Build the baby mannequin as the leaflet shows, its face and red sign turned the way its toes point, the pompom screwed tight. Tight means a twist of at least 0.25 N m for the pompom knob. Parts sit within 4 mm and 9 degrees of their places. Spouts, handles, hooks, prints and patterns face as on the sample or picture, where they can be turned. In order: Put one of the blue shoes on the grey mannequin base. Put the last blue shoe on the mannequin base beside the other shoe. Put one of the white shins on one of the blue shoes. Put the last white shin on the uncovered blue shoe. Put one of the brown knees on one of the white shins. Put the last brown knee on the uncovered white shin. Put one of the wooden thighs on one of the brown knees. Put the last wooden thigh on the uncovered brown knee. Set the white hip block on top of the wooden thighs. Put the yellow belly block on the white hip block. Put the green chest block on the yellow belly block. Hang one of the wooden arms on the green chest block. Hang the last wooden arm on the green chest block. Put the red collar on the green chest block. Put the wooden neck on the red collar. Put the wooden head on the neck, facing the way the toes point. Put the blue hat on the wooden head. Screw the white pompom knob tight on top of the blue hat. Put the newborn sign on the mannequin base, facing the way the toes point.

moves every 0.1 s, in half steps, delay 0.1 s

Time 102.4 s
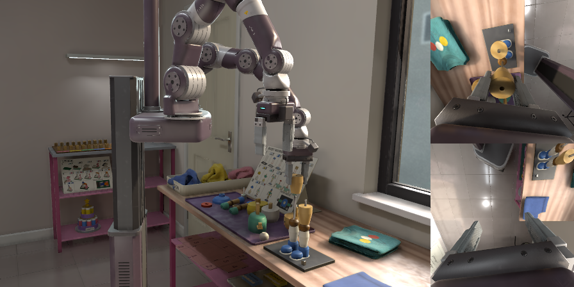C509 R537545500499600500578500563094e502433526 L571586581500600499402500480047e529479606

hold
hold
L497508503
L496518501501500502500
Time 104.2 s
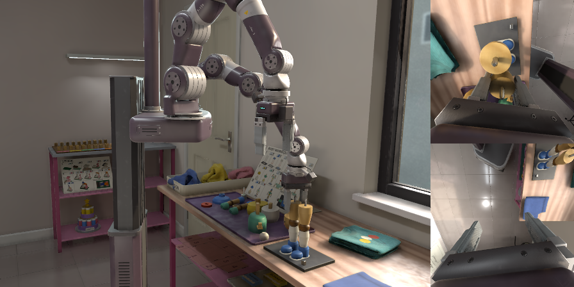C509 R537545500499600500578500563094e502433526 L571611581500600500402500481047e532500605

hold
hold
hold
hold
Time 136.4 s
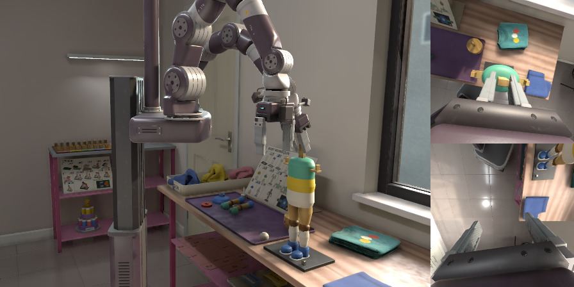C509 R537545500499600500578500563094e502432526 L575555577536591520552498414032e514458601

hold
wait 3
L498482501
L499464502
L496448509500498500500
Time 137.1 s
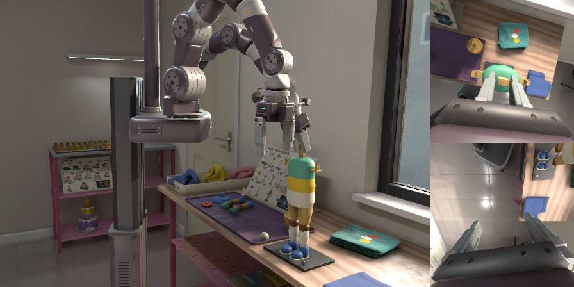C509 R537545500499600500578500563094e502432526 L575553577536591520552499414032e513456601

L495446522500496500500
L490466556501486502500
L485498593499472504503
L479528615495454505500
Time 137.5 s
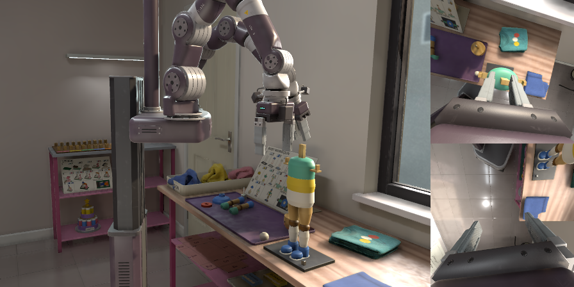C509 R536545500499600500578500563094e503432526 L574545584534591522557499418033e512450607

L472544623495438505500
L467556618493428506500
L465560611493422506500
L464562600491420504500
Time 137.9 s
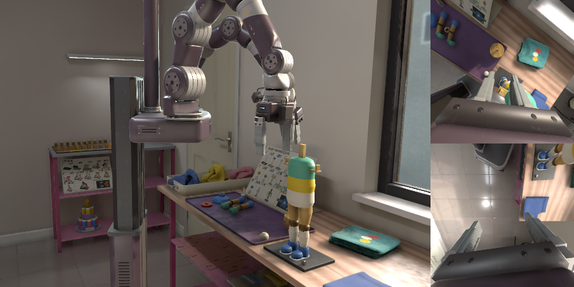C509 R537545500499600500578500563094e503432526 L568555608518594529587498450035e517452616

L463564597490418503500
L464562590490418501500
L461564587490416501500
L463562580491416498500
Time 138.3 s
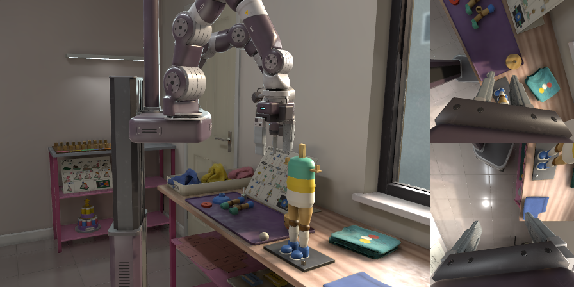C509 R537545500499600500578500563094e502432526 L562569627499596527600499508035e524458626

L463564578491414496500
L462562576490414494500
L462562576492414494500
L464562574494416491500
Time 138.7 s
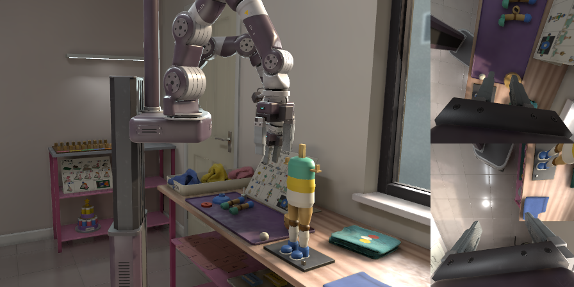C509 R537545500499600500578500563094e503432526 L554582644488598515576499565035e529466639

L461564572494414491500
L459564573495414489500
L460564575497418488500
L458566577499418488500
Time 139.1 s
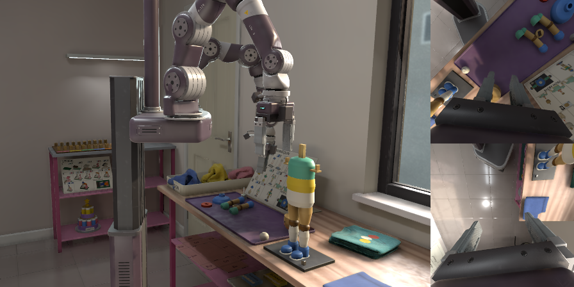C509 R537545500499600500578500563094e502432526 L546596659489599503524500597035e530475655

L456568578501418489500
L453570579503420489500
L449574582504422491500
Re502500499 L446578585506428490500e460574575
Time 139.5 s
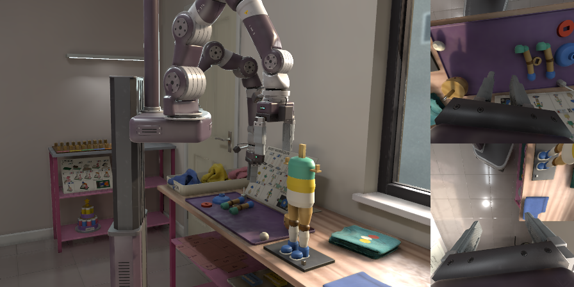C509 R537545500499600500578500563094e503432526 L537611675496600498466500594035e526487672

Re504500499 L445580581506436492500e441580559
Re504500499 L449578567507450494500e436582540
Re504500499 L461572549505466495500e445576521
Re504500499 L475556529503482497500e465562509
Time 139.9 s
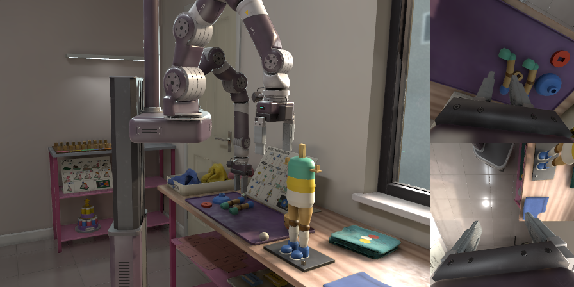C509 R536545500499600500578500563094e503432525 L526628691501600500430500571035e514504682

L490536515
L497518505
hold
hold
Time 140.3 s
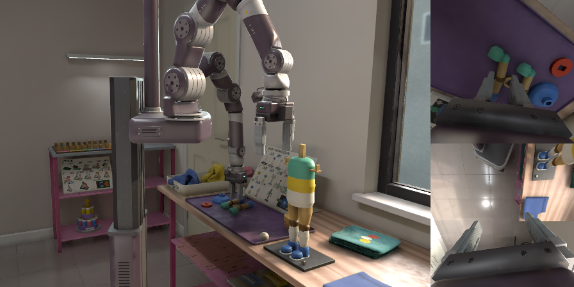C509 R537545500499600500578500563094e503432525 L524635693501600501426500568035e512510682

hold
hold
hold
hold
L501498498
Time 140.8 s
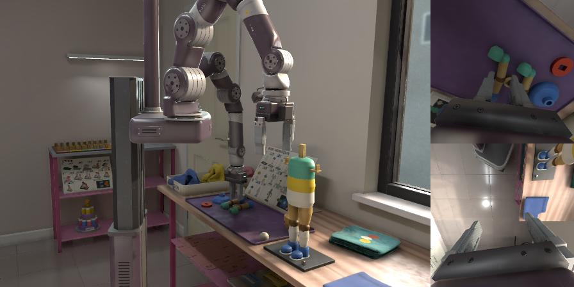C509 R537545500499600500578500563094e503432525 L524635693502600502427500568035e512510682

hold
hold
hold
L498518499
